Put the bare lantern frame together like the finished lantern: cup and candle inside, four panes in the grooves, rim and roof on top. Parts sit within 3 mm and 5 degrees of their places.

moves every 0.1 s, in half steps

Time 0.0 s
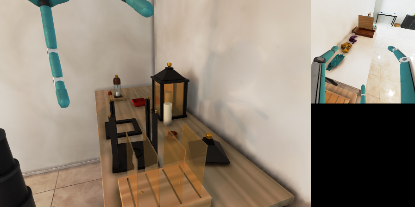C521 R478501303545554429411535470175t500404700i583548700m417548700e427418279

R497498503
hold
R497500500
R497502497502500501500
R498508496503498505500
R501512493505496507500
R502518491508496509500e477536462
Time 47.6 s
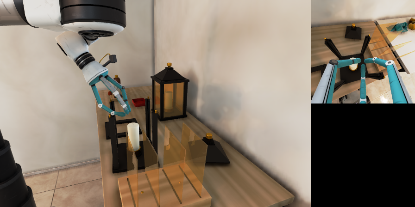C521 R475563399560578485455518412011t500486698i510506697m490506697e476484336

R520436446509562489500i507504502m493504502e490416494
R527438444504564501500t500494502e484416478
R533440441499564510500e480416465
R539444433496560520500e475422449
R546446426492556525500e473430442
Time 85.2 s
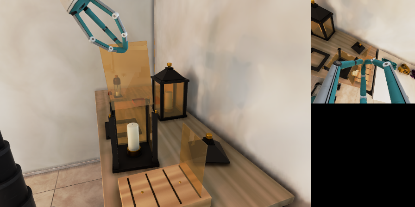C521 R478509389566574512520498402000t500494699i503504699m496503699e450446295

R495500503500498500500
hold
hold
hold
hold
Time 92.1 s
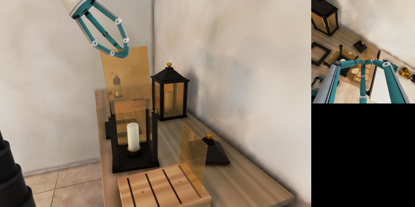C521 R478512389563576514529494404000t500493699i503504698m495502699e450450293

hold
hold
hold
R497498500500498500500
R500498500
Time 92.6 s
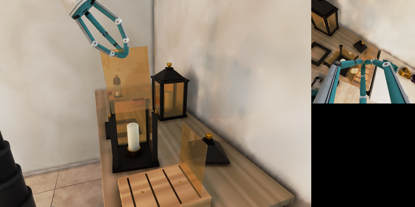C521 R478512389563576515529494405000t500493699i502503698m495502699e450450292

R500500500
R500502500500498500500
R499504502
R499504502
R497504500
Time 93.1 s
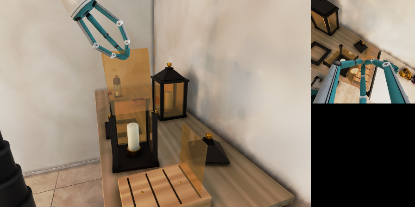C521 R479514388562577515530494405000t500493699i502503698m495502699e451451291

R496506502
R494506500
R493506499
R493504499
hold
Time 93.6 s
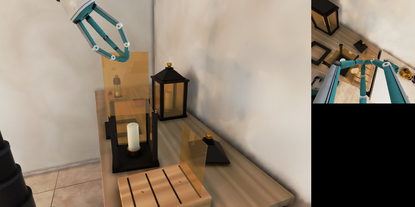C521 R479515388562577515530494405000t500493699i503504698m495502699e451452291

hold
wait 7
R497496503
hold
R497492503
R497490503
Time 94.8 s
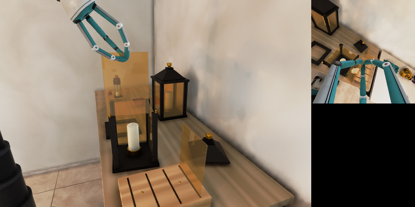C521 R479515388562577515530494405000t500493699i502503698m495502699e451452292

R497486503500498497500
R497486503
R496486502500498494500
R496488502499496492500
R493492502499496489500t501526488m531478480
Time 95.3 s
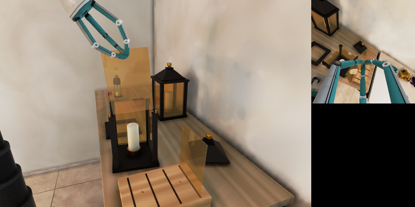C521 R479513389565575516532493406000t500493699i502503698m495502699e450451291

R492496503498494487500
R492500503496494489500
R493502505497496492500
R495504503498496493500
R495506503
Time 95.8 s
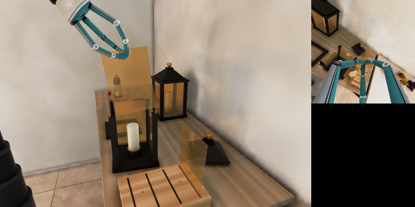C521 R479513389569570517535489407000t500493699i502503698m495502699e451451292

R496506502498498496500
R496502502
hold
hold
hold
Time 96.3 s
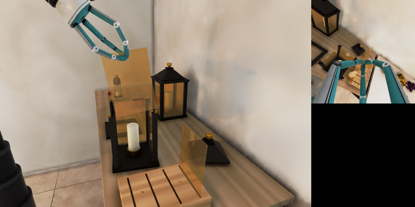C521 R479514389570570517535488407000t500493699i502503698m495502699e451451293

R494498500
R492498501
R490498499499500502500
R489496498
R490496499500500503500
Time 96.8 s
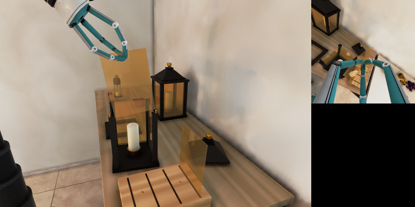C521 R478515389569570517535488407000t500493699i502503698m495502699e451451293

R491498498
R493498499503502503500
R494498500500502503500
R494498500500502503500
R496500502499500504500
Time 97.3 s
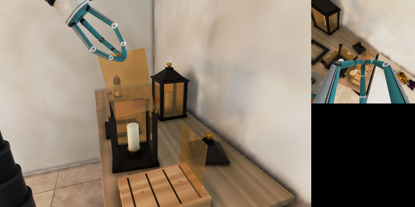C521 R477515388568572517534489407000t500493699i502503698m495502699e451451292

R496500502499500504500
R499500502499498504500
hold
R497498503499500502500
hold
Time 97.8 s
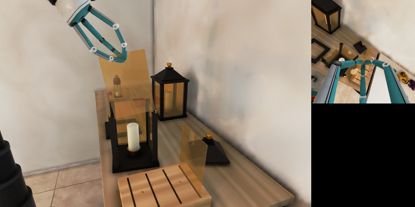C521 R477516388566574517535490407000t500493699i502503698m495502699e451452292

hold
R496496502t501526489m532479480
hold
R499496502
R503496503
R505496504
R503496503
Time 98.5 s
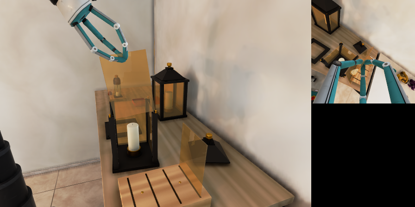C521 R478515388566574516535489407000t500493699i502504698m495502699e451452292

R500496503501502498500
R499496502503502500500
hold
R494496500
hold
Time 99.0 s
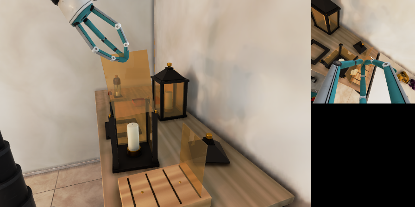C521 R478515388566574517534491407000t500493699i502504698m495502699e451452292

R492496501
R492498501
R490498499499500502500
hold
R493496502
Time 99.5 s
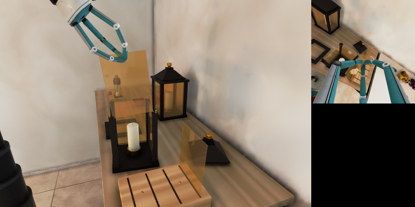C521 R477516388565574516534491407000t500493699i502504698m495502699e451452292

hold
hold
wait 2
R499498502499498502500
R502498504497498503500
R505500504498500506500
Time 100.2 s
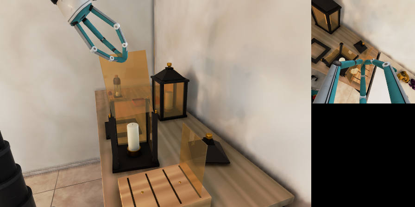C521 R477516388564575516535490407000t500493699i502504698m495502699e451452292

R506500505498500509500
R507500504498500509500
R507500504499500507500
R507502504499500507500
R507502504499500507500t501526489m532480480e497508492
